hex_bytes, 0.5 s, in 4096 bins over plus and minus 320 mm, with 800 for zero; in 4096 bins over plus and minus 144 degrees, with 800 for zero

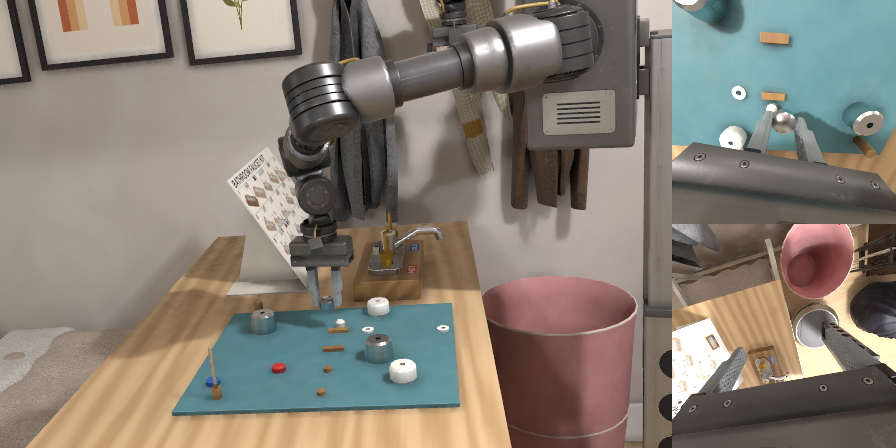R 291 165 1918, 0 100 0, 99 0 -14, 110. L -69 508 1328, 0 100 0, -96 0 28, 31. Base. Camera 575, -3 26 96, 99 10 0

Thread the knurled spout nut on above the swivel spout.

80080080080080080000049A8536FA8018016D4CDC800800800
